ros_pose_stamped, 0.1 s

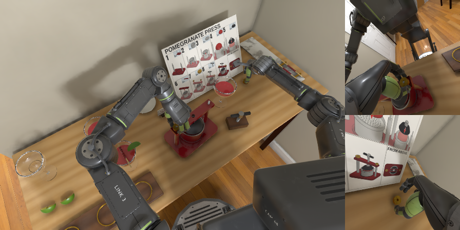R 658 -391 52, 1 1 -100, 85 -52 0, 46, tips 15 16 124, 23 77 125, 6 78 126, -10 40 66, -21 39 59. L 444 69 187, 0 -1 -100, 88 48 -1, 22, tips 21 -28 124, 24 -66 125, 5 -64 125, -10 -43 56, -22 -41 51. Base. Camera 96 190 915, 48 -15 -87, -33 -94 -2
right_pose: {position: {x: 0.6584, y: -0.3913, z: 0.0517}, orientation: {x: -0.872, y: -0.489, z: -0.005, w: 0.001}}
right_gripper: {position: 0.0461}
right_thumb: {thumb_x: 0.0147, thumb_y: 0.0162, thumb_z: 0.1242}
right_index: {index_x: 0.0233, index_y: 0.0770, index_z: 0.1255}
right_middle: {middle_x: 0.0064, middle_y: 0.0776, middle_z: 0.1256}
right_ring: {ring_x: -0.0099, ring_y: 0.0400, ring_z: 0.0662}
right_little: {little_x: -0.0213, little_y: 0.0391, little_z: 0.0592}
left_pose: {position: {x: 0.4437, y: 0.0686, z: 0.1869}, orientation: {x: 0.512, y: 0.859, z: -0.005, w: 0.001}}
left_gripper: {position: 0.0217}
left_thumb: {thumb_x: 0.0206, thumb_y: -0.0283, thumb_z: 0.1241}
left_index: {index_x: 0.0238, index_y: -0.0661, index_z: 0.1251}
left_middle: {middle_x: 0.0048, middle_y: -0.0639, middle_z: 0.1248}
left_ring: {ring_x: -0.0100, ring_y: -0.0431, ring_z: 0.0559}
left_little: {little_x: -0.0217, little_y: -0.0413, little_z: 0.0507}
base: {forward: 0.0000, left: 0.0000, turn_left: 0.000}

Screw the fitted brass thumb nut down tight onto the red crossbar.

right_pose: {position: {x: 0.6579, y: -0.3909, z: 0.0521}, orientation: {x: -0.872, y: -0.489, z: -0.005, w: 0.001}}
right_gripper: {position: 0.0459}
right_thumb: {thumb_x: 0.0147, thumb_y: 0.0163, thumb_z: 0.1242}
right_index: {index_x: 0.0231, index_y: 0.0774, index_z: 0.1254}
right_middle: {middle_x: 0.0068, middle_y: 0.0784, middle_z: 0.1256}
right_ring: {ring_x: -0.0100, ring_y: 0.0399, ring_z: 0.0662}
right_little: {little_x: -0.0212, little_y: 0.0388, little_z: 0.0584}
left_pose: {position: {x: 0.4424, y: 0.0692, z: 0.1886}, orientation: {x: 0.513, y: 0.858, z: -0.005, w: -0.001}}
left_gripper: {position: 0.0289}
left_thumb: {thumb_x: 0.0196, thumb_y: -0.0243, thumb_z: 0.1242}
left_index: {index_x: 0.0238, index_y: -0.0711, index_z: 0.1251}
left_middle: {middle_x: 0.0048, middle_y: -0.0689, middle_z: 0.1248}
left_ring: {ring_x: -0.0099, ring_y: -0.0427, ring_z: 0.0559}
left_little: {little_x: -0.0210, little_y: -0.0405, little_z: 0.0513}
